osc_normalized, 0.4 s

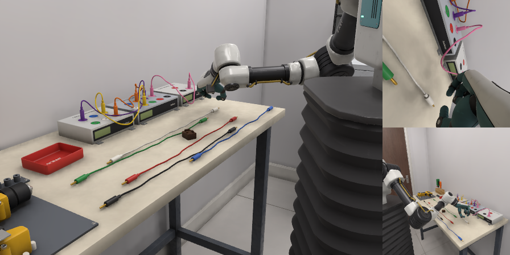R 339 -567 46, -32 -52 -79, 85 -53 0, 10, tips 18 29 106, 18 65 108, 7 43 74, -10 41 66, -22 39 60. Base. Camera 357 710 390, 5 -94 -33, -100 -5 -1

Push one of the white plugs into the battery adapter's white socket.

[0.016, -0.009, -0.214, -0.004, 0.013, 0.001, 0.78, 0.000, 0.000, 0.000, 0.000, 0.000, 0.000, 0.000, 0.000, 0.000, 0.000, 0.000, 0.000, 0.000, 0.000, 0.000, 0.000, 0.000, 0.000]
